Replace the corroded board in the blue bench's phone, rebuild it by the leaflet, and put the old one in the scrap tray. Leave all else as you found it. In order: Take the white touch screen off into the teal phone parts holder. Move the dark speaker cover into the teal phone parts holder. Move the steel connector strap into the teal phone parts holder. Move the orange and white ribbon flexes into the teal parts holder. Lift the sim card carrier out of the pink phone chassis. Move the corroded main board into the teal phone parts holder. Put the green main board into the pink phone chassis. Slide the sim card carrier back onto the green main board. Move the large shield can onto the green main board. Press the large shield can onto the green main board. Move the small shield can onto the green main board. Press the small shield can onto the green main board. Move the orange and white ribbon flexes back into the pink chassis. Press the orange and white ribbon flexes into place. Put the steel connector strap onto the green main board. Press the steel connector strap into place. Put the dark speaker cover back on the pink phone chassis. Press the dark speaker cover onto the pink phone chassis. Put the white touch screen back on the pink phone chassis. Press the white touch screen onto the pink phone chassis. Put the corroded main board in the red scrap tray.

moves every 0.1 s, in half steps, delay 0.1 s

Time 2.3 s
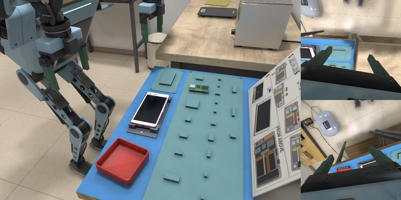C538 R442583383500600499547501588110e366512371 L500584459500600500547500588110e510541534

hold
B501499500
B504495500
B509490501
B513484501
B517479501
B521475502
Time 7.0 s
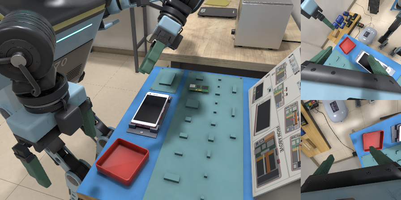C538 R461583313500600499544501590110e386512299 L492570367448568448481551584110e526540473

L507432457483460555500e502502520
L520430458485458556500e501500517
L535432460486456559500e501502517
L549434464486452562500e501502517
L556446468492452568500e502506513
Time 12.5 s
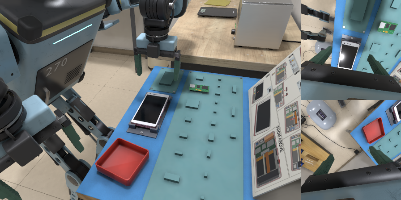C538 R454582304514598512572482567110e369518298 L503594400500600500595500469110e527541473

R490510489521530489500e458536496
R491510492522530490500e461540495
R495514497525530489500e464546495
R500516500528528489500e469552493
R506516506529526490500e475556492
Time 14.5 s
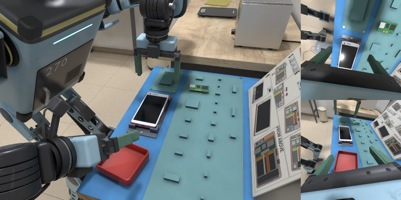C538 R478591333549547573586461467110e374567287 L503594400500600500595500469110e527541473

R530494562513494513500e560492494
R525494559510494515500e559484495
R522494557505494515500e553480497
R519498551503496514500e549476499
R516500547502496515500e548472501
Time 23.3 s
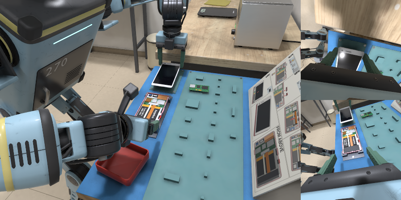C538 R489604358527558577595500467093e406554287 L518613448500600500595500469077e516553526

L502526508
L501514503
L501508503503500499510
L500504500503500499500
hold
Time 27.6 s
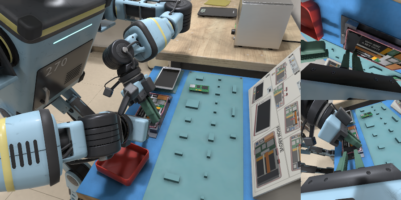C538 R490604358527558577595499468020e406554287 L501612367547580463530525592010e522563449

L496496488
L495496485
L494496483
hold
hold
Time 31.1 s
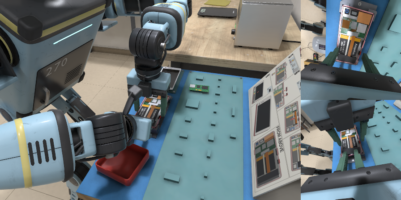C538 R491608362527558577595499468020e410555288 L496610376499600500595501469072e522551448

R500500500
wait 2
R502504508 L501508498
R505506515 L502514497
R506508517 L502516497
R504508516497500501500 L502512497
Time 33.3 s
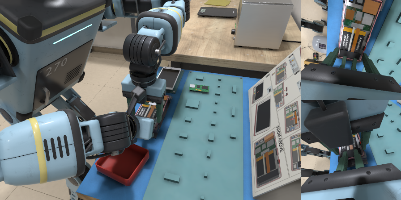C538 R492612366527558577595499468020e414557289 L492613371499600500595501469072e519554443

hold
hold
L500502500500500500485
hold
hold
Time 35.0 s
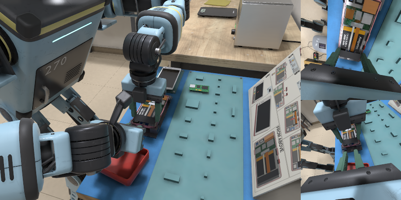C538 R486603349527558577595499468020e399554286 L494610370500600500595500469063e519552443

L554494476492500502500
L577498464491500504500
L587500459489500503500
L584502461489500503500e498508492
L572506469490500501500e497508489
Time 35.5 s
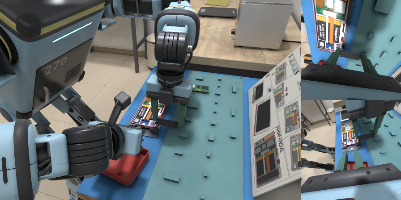C538 R486602348527558577595499468020e399554286 L511610363497600492595501469063e519554444

Re498496499 L547520479e496514491
L523534488
L508534495498500499500
L501526498
L500512500
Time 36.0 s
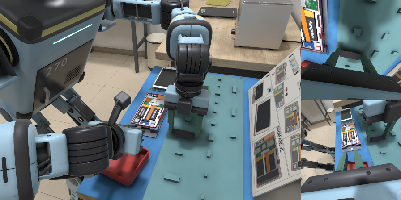C538 R486602348527558577595499468020e399554286 L520616358496599488595500469063e519559442

L500504500500500500510
L500502500500500500509
R500500500 L500502500
hold
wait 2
L500488500
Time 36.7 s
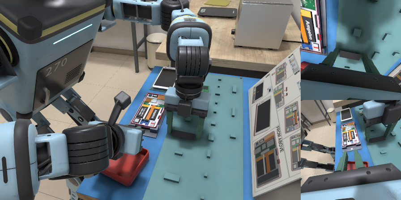C538 R486602348527558577595499468020e399554286 L520617358496599488595500469072e519559442

L499476502
L494468510
L485468521503500499465
L470480543505500499500
L457492565508500498500e520482545
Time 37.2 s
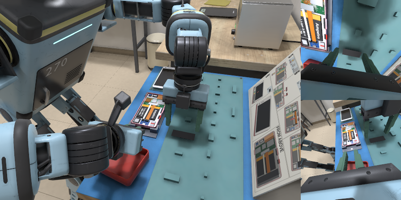C538 R486602348527558577595499468020e399554286 L518611361497599489595500469067e520556444

L445498584508500498500e523482556
L440500590510500499500e520482556
L443500585510500499500
L450500573508500498500
L464500553507500500500
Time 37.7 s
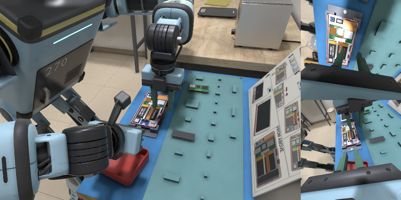C538 R486602348527558577595499468020e399554286 L503610383499600497595500469037e526551460

L479500532
L489500514504500500500
hold
L500500500500500500500
hold
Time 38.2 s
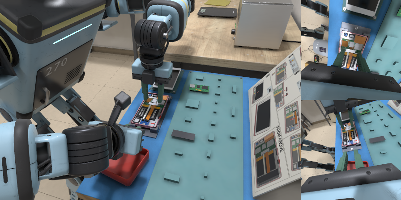C538 R486602348527558577595499468020e399554286 L498610389500600500595500469037e526551462

hold
hold
L500514504
L500526507
L501528505
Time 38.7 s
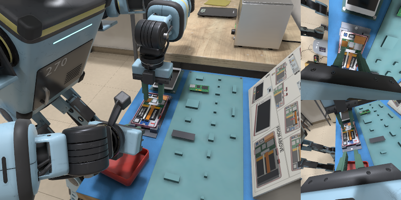C538 R486602348527558577595499468020e399554286 L499612390500600499595500469037e526553463

L501520503
L500510500
hold
L499508502502500501484
hold
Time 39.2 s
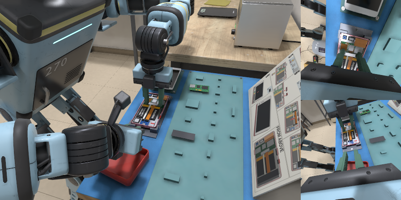C538 R486602348527558577595499468020e399554286 L499614390500600499595500469037e526554463

L500508500
hold
hold
hold
L500506500493500503500
L500506500485500505500
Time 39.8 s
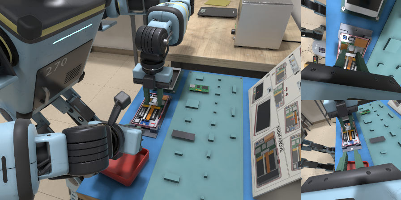C538 R486602348527558577595499468020e399554286 L499614390499600498595500469030e527554464

L500506500480500507500
R500500500 L499506502481500508500
L499506502490500506500
L500504500
L500494500
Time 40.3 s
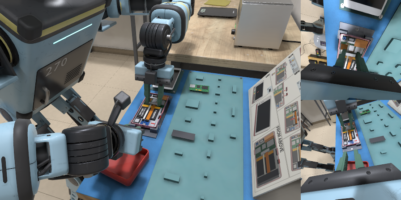C538 R486602348527558577595499468020e399554286 L499614390495599485595500469030e528557471

L504482498e500486500
L519478488503500499500e497476489
L538482476507500497500e495482476
L563492461509500496500e493492461
L584498450512500496500e488496442
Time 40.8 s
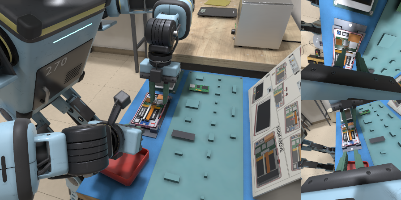C538 R486602348527558577595499468020e399554286 L507610385496599490595501469030e527553466

L588500446515500495500e483496434
L582502449513500494500e480498432
L559518463508500495500e484508449
L533532480505500496500e490514471
L514534492
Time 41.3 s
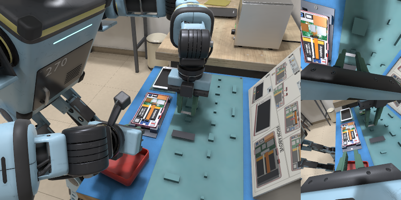C538 R486602348527558577595499468020e399554286 L525614375499600500595501469030e523555452

L504526498
L500516500
L500506500500500500510
L500502500500500500507
hold
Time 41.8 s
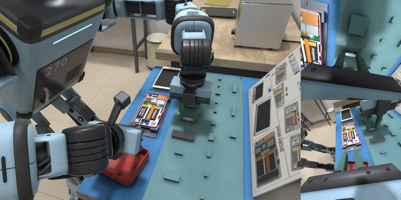C538 R486602348527558577595499468020e399554286 L525617374500600500595500469038e523556451

hold
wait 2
L500488500
L500474500500498500500
L495466501500490500500
L485466502500478500540
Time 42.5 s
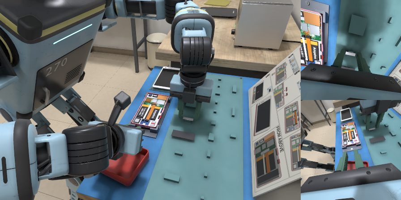C538 R486602348527558577595499468020e399554286 L525614374500600500595500470037e523554451

L471478506500458500540
L460492509500438500540e502486508
L453500509500428500533e501488505
L450500510500424500500e501490503
L447500510502420501500e501494503
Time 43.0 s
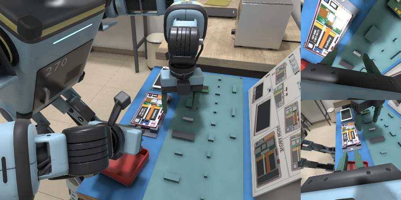C538 R486602348527558577595499468020e399554286 L517610376500600500599500513084e523551453

L447500510502420501500e499490502
L447500510500420500500
L450500510500422500500
L452504511501426503500
L458500508499436502500e498488496
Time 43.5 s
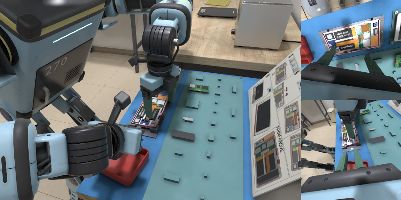C538 R486602348527558577595499468020e399554286 L501610379500600500559500581088e523549453

L469500505500454500500e498490496
L481498505500472500500e497496493
L492498502500486500500
hold
hold
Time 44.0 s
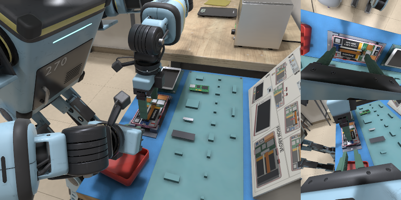C538 R486602348527558577595499468020e399553286 L496610380500600500531500595088e523548452

hold
hold
L498510499
L497520498
L497522498
L498518499
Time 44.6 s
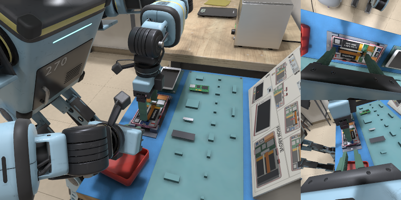C538 R486602348527558577595499468020e399554286 L495612380500600500531500595088e523549452

L500512500
hold
hold
L501502503502500501486
hold
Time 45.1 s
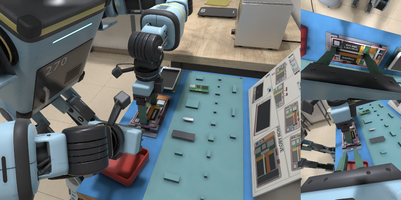C538 R486602348527558577595499468020e399554286 L495614380500600499531501595088e523550452

L500502500
hold
hold
hold
L499502495500494500500
L497502489500490500500
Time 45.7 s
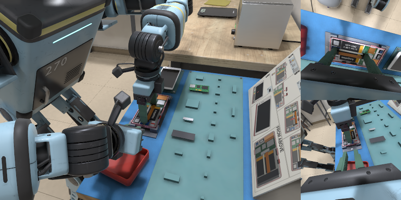C538 R486602348527558577595499468020e399554286 L495614380499600500531500595083e523551452

L496502488500492500500
L498502492500496500500
L496502491500496500500
L496502488
hold
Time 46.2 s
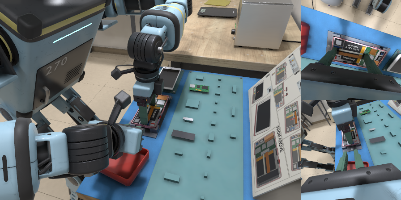C538 R486602348527559577595499468020e399554286 L495614379500600500526500597083e522551450

hold
L498500496497500501500
L500498504497502501500
L501496505
L503496507500504500500
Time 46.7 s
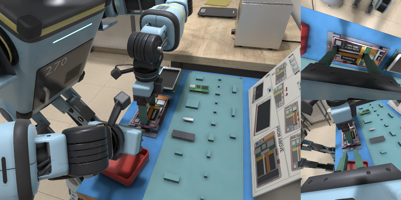C538 R486602348527558577595499468020e399554286 L495614379500600500527500596083e522550451

hold
hold
hold
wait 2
L502490501499502502500
L503480502500506500500
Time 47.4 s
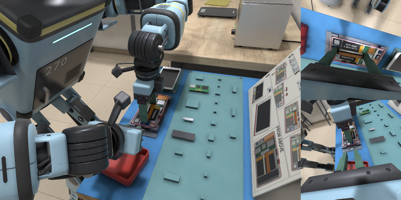C538 R486602348527558577595499468020e399554286 L495613380500600500528500596083e523550452

L508484502
L517492499500502500500
R496502500495494497500 L541498494e504498509
R489502503490486494535 L563500491e504500512
R479504504478470489500 L578502491e504506509
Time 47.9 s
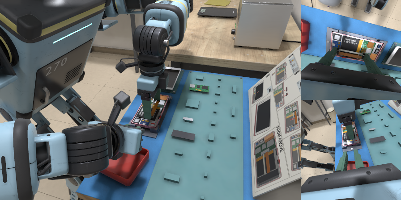C538 R485603348525560576596497471020e399554286 L502611379499600500531500595083e523549454

R472504504467456485500 L578504491e503508507
R463510504460448481500 L557524494e502514501
R459508503457442479500 L530536497
R460508501455440478500 L511536497
R461508503454440480500 L503528499
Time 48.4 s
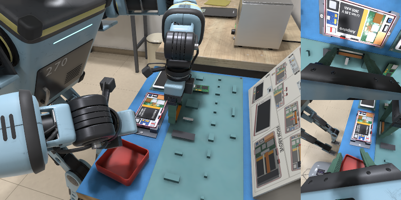C538 R477604349508578562597480513055e403548287 L516615378499600500531500595083e524552454

R462506501454438480500e522462511 L500512500
R463504499455438478500 L499504502500500500510
R466504498457440479500 L499502502500500500506
R468504499456442481500
R470502499457444482500
